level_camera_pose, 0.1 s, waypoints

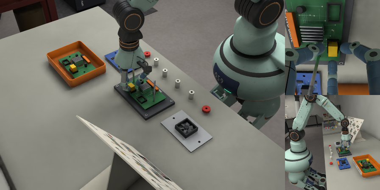R -42 677 745, 0 100 0, -99 0 -14, 30, tips 0 -23 147, 20 12 147, -20 12 146. Base. Camera 732, 0 70 71, 100 0 0
R489669436500600500401500486030t500500500i500500500m500500500 B500500500

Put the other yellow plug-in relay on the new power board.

R489665436500600500401500486031 B499500500
